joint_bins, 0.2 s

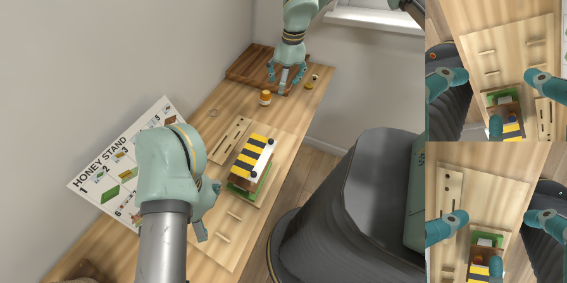R joints 116 45 -109 108 -105 102 44, 464 -231 282, -1 0 -100, -96 28 0, 70, tips 0 -43 147, 37 22 147, -37 21 147. L joints 104 53 -91 108 -119 119 33, 463 278 285, 0 0 -100, 95 30 0, 70, tips 0 43 146, 37 -21 147, -37 -22 146. Torso joints 360. Base. Camera 328 350 728, 39 -46 -80, -84 -54 -10

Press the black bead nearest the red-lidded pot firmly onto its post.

done
